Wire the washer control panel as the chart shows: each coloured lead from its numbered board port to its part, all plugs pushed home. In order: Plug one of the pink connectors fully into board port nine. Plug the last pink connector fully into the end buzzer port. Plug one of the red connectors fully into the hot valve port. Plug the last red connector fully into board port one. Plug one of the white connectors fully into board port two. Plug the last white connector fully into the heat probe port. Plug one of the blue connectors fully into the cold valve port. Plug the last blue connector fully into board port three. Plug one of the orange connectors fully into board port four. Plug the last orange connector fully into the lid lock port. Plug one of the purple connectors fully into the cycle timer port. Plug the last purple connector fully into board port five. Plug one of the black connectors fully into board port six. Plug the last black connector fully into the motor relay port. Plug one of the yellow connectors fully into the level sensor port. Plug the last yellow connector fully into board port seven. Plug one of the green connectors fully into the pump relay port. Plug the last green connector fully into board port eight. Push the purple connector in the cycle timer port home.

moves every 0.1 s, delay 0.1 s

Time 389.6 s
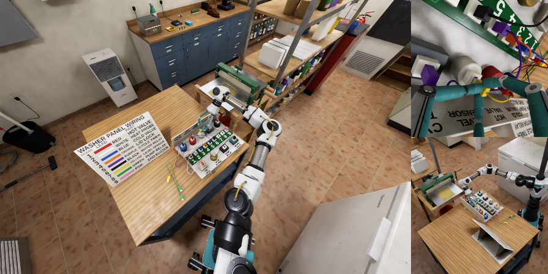C556 R494703399454579459440438449005t500499697i511504699m488506699e581644353 E429556

Rt500490504i488494496m512494496
Rt500489504i488495496
Rt500491503i488498496m512496496
Rt500496501
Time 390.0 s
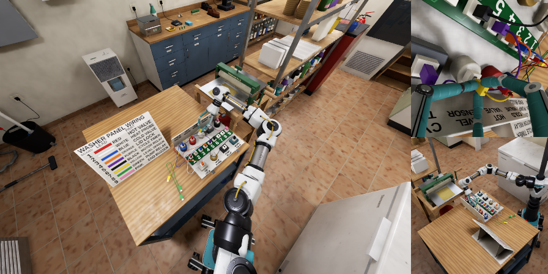C556 R494703399454578459440438449010t500490700i512502699m488504699e581644353 E429556

Rt500502499
hold
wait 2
R500501498t500504499
R499502497t500505498
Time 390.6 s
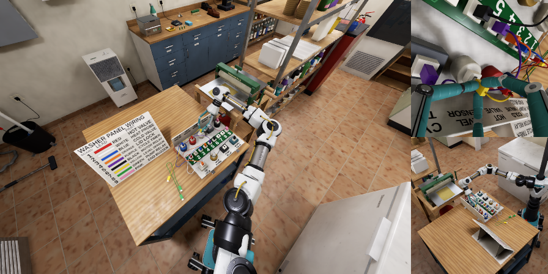C556 R494703399454579459440438449009t500492699i512503699m488504699e581644353 E429556

Rt500506498
R499501497t500505498m512495496
Ri487496496m512494496
Rt500502499i487495496
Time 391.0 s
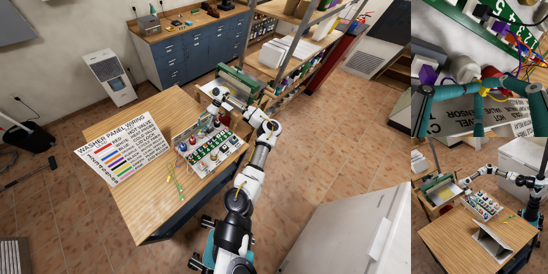C556 R494703399454578459440438449007t500496698i512504699m488506699e581644353 E429556

hold
R500501498
Rt500497501i477490489m524488489
Rt500496502i475489489
Rt500495502
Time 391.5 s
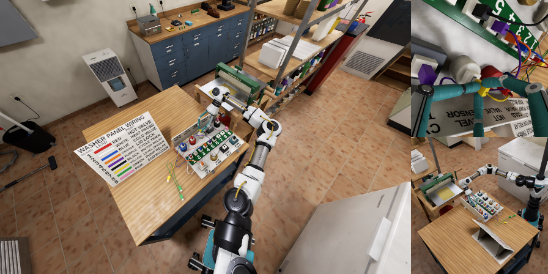C556 R494703399454578459440438449008t500494698i511502698m488504698e581644353 E429556

Rt500498502i476494491m523491491
Rt500500501m523492491
Rt500503499
hold
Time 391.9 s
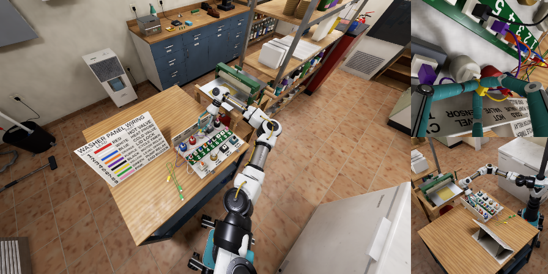C556 R494703399454578459440438449008t500492700i511501698m488503698e581644353 E429556

hold
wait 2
R500501498501500498500
R500502498502500497500
R500503498502500497500
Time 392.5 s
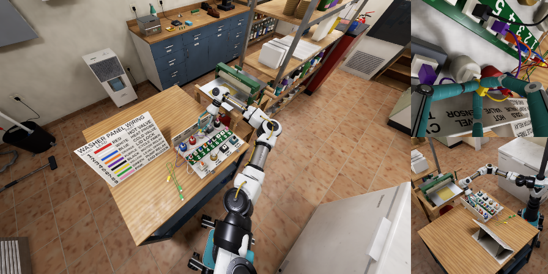C556 R494703399454579459440439449008t500492699i511501698m488503698e581644353 E429556

R501505498
R501507498
R501508498
R500507499
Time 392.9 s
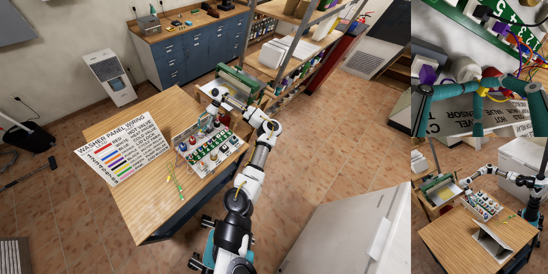C556 R494704399456580460439441448008t500493699i511502698m488504698e581643353 E429556

hold
hold
hold
R500503498
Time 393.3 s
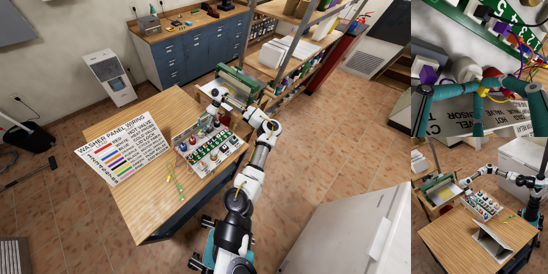C556 R494704399456580460439441448007t500493699i511502698m488504698e581644353 E429556

R500500498
hold
hold
hold
R501501499501500498500
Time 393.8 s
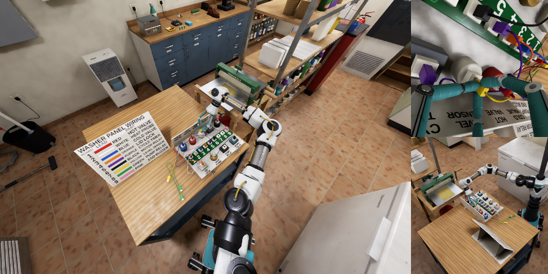C556 R494704399456581460439441448008t500493699i511502698m488503698e581643353 E429556

R501501499502500497500
R501503498
R501504498t500502499
R501506498501500499500t500504499
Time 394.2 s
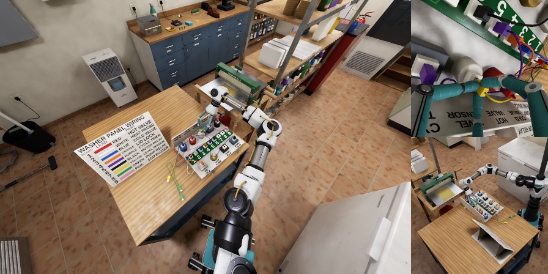C556 R494704399458582462437443447008t500493699i511502698m488503698e581643353 E429556

R501507499t500505498
Rt500505498
Rm523490491
R500506498
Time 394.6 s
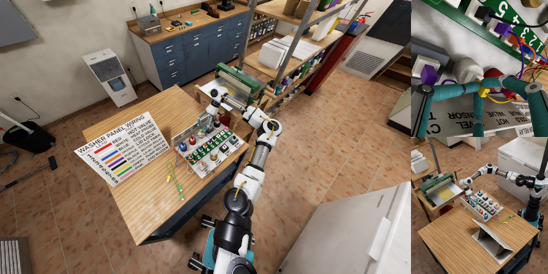C556 R494704399458582462437443447007t500495698i511503698m488505698e581643353 E429556

R500505498
R500503498
R501500499
hold
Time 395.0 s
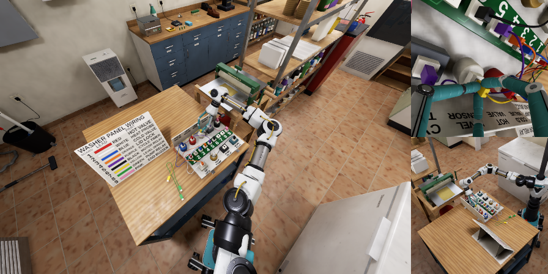C556 R494704399458582462437443447007t500495698i511503698m488504698e581643353 E429556

R501500498
hold
hold
hold
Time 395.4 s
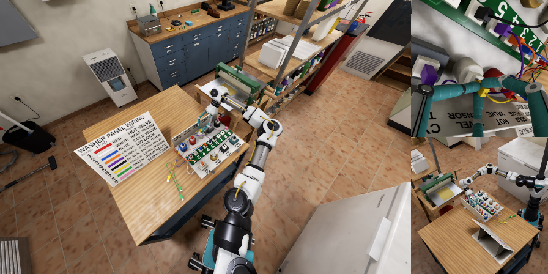C556 R494704399458583462437444447007t500495698i511503698m488504698e582643353 E429556

Rt500487500i512507500m490506500
Rt500489498i513507499m486508500
Rt500490498i512507498m487508499
Rt500492501i506504500m494504500
Rt500494503i498501502m504500501
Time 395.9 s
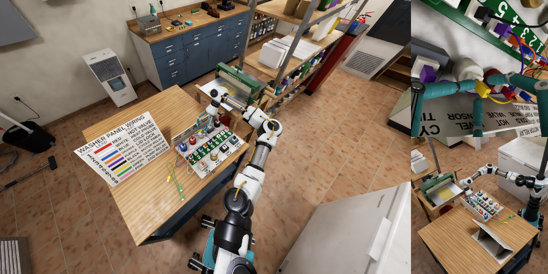C556 R494704398459583462437444446029t500486696i522509697m476511698e582643352 E429556

Ri495500503m507498502
Rt500498502
Rm504499500
Rt500498501i498500500m502500500
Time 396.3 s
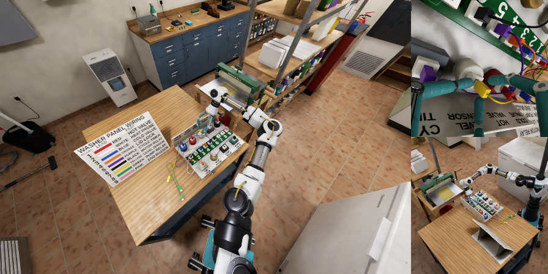C556 R494704398459583462437444446028t500482698i519510699m481510700e582643352 E429556

hold
hold
R500495500502500497500
R499491499506500494500t500497501
R498488498510500490500
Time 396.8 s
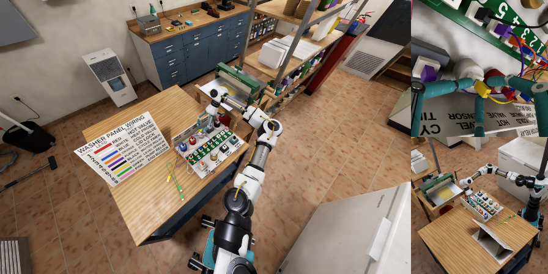C556 R494704399460584463436446446026t500482699i517510699m483510699e582643352 E429556

R497486496513500486500t500497500
R495485494518499480500t500499500
R492485492523499474500t500501500
R491487491524499474500
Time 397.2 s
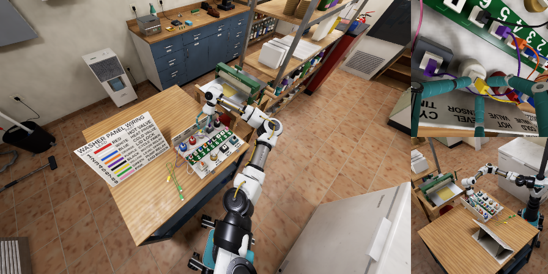C556 R494701398475594477429466439028t500479700i517510699m483510699e581641352 E429556

R492489492521499478500
R495492495514499486500
R498495497
hold
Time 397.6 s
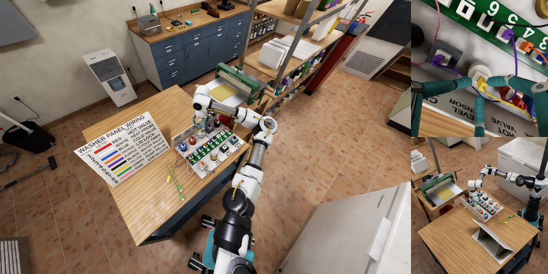C556 R494698398498600498425497434027t500480700i517510699m483510699e576641355 E429556

hold
hold
Ri496498501m504498501
hold
Ri496498501m505497501
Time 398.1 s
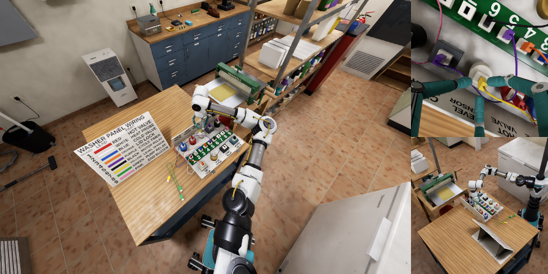C556 R494698398499600499425498434026t500480700i517510699m483510700e575642355 E429556

Ri495497500m506496500
Ri494496500m506496499
hold
hold
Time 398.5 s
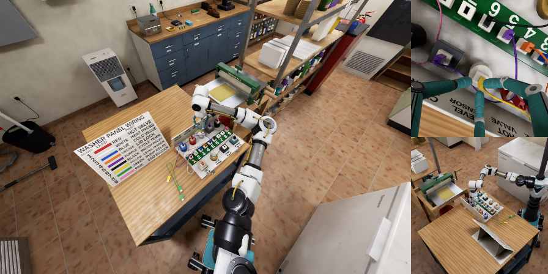C556 R494698398499600499425498434016t500480700i510506700m491505700e575642355 E429556

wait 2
R500500498
R499501497
R500503497
R500504497
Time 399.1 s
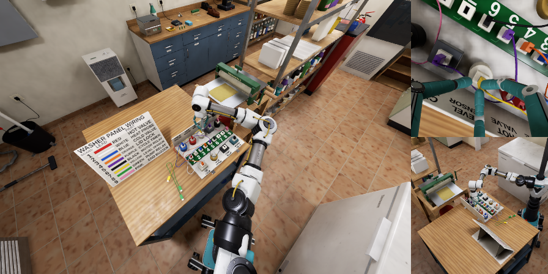C556 R494698398499600499425498434012t500480700i508504700m492504700e575642355 E429556

R501507499
R501511500i500501500e500505501
R502514501m500501501e500505501
R502517501i499504500m499503502e501503500
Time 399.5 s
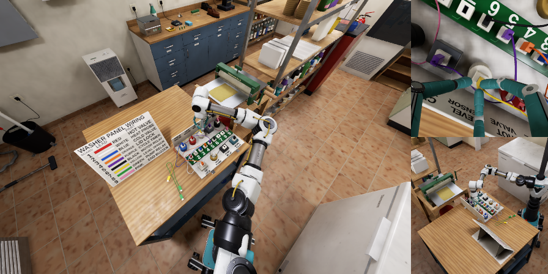C556 R493699398498600499425498434011t500480700i508503699m493503698e575642356 E429556

R501517501i502507502m498504502
Ri502508503m498505503
R500507499i500507502m498504502
R500502499
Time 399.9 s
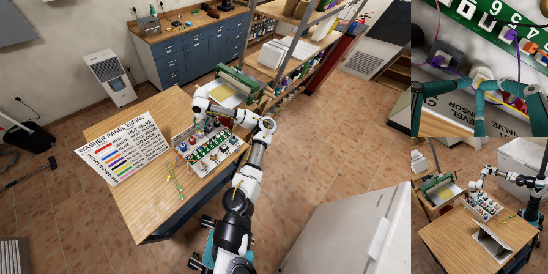C556 R493701400498600499425498434009t500480700i506503697m495503697e575643357 E429556

R499501499
hold
R500501498i500498502m497498502
Ri499496501m497496502
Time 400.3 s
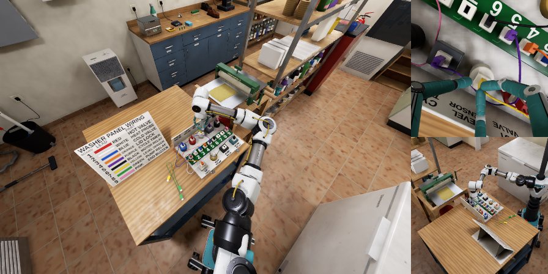C556 R494701399499600499425498434011t500480700i506505698m495505698e575643356 E429556

Ri498495501m496495502
Ri500497501m495496502
R501497499i513509501m487509501
R501487499t500495499i521514500m480515500
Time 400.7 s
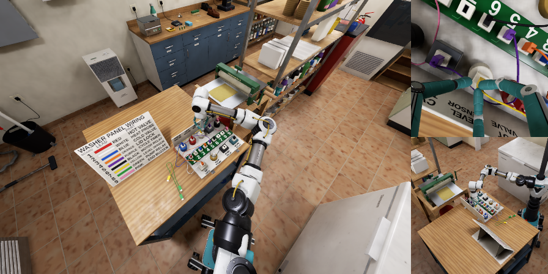C556 R493701399498600499425498434009t500480700i506501699m493501699e575643356 E429556

R497473494500503500500t500491500i526518500m476518500
R491457484499506501500i512508500m489508500
R483453470497515503500i501501500m499500500
R475459459493525504500i495497500m504497500
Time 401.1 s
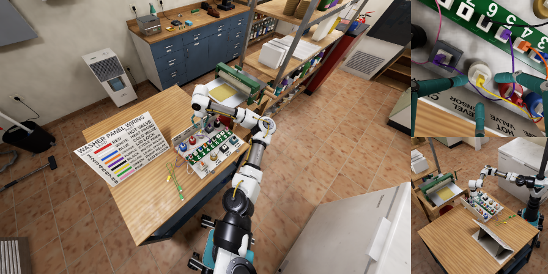C556 R493695397498600499424498435051t500472700i530518699m471518699e574643356 E429556

R472472454490535505500i496497500
R472486454487541504500m502499500
R474496457485543503500
R475501459483544501500
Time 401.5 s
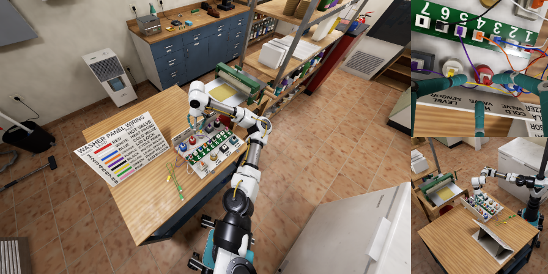C556 R484684384492599492408489463045t500471700i525514699m475515699e571645358 E429556

R475503461481544500500
R475504461480543498500
R475504461479542495500
R475504461479542493500
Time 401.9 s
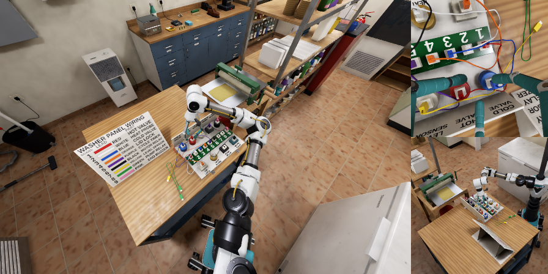C556 R476685370485596479402487512044t500471700i525514699m475515699e570645358 E429556

R474505461478541490500
R475504462478540488500
R475504462477539486500
R475505462477538484500
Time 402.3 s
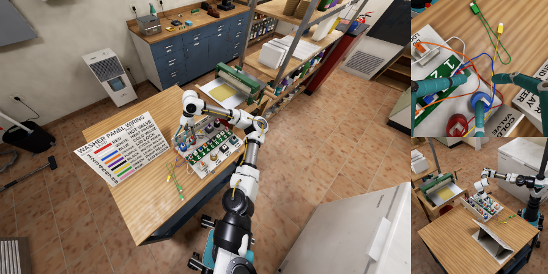C556 R467687358481592465417504555044t500471700i525514699m475514699e566646360 E429556

R475505462477537482500
R474505462477536480500
R474505463477534478500
R474505463477533476500
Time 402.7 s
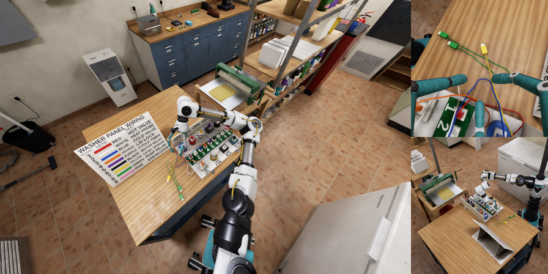C556 R459688345480585451449534579044t500471700i525514699m475514699e561650362 E429556

R474508463478532474500
R475514463478530473500
R477525465482525475500e477515504
R480538469486518481500
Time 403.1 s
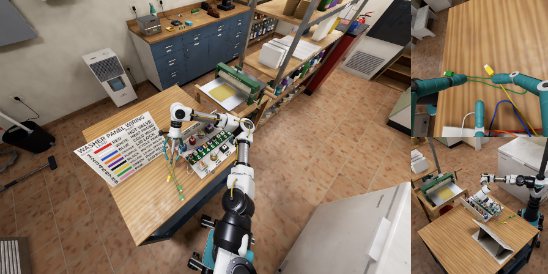C556 R451690333483576438491562578044t500471700i525514699m475514699e552656364 E429556

R485547475492511488500
R489552481
R492550486
R494545489
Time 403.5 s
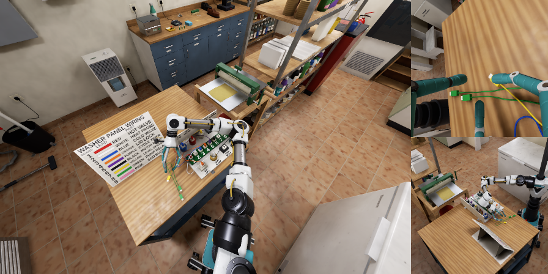C556 R445704324485571431514571569044t500471700i525514699m475514699e548660364 E429556

R496533492
R499519495
R500507497
hold
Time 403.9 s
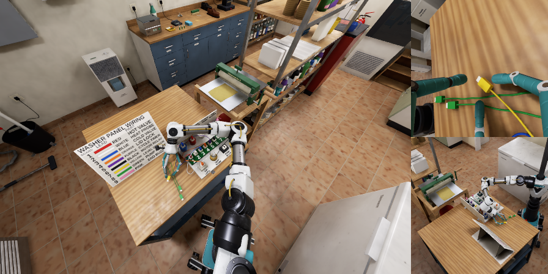C556 R444716321485571431515571569044t500471700i525514699m475514699e547663364 E429556

hold
hold
R500502498t500503500i498499500m502499500
R500504496500501500500t500506500i496498500m504498500
R500508494500502500500m504498500
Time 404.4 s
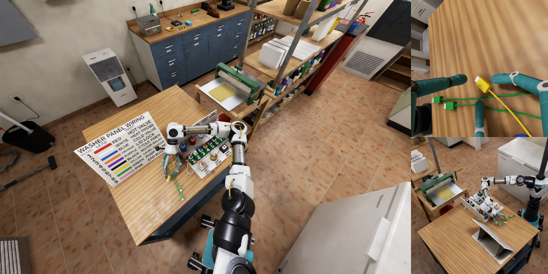C556 R444717321485571431515571569043t500472700i524514699m476514699e547663364 E429556

R501510492t500506499i496498500m504498500
R501510494t500506499i496498500m503498500
R501510496t500505500i496498500m503497500
R500507498t500504500i497498500m503498500
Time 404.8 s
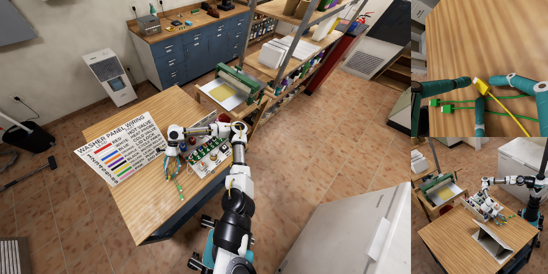C556 R443720319484571431516571569030t500480699i519511699m481512699e547663364 E429556

R500505498t500504501i497498501m503499501
Rt500504500i496499501m504501501
Rt500504500i496500501
Rt500505500i495500500m505502501
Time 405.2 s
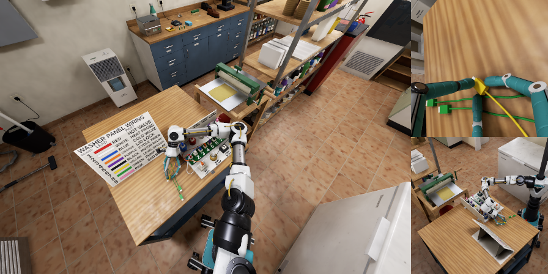C556 R443722320484571431516571569019t500486700i515506699m484505699e547663364 E429556

Rt500505500i495500500m505502501
Rt500505500i495500500m505502501
Rt500505500i500502500m501504501
Rt500503499i495500499m505502499
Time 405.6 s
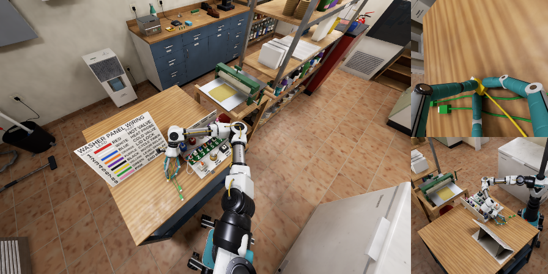C556 R443722319484571431516571569011t500491700i512504700m486503699e547663364 E429556

Rt500509496i487495495m513497496
Rt500514494i480491492m520493493
Rt500515494i479490491m522492492
hold
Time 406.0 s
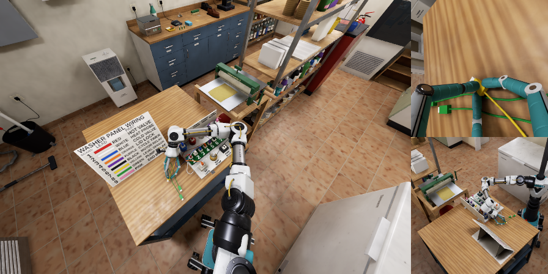C556 R443722319484571431516571569008t500494699i511504699m487503699e547663364 E429556

hold
R500490499
R500478501501499501500
R501460509503494507500
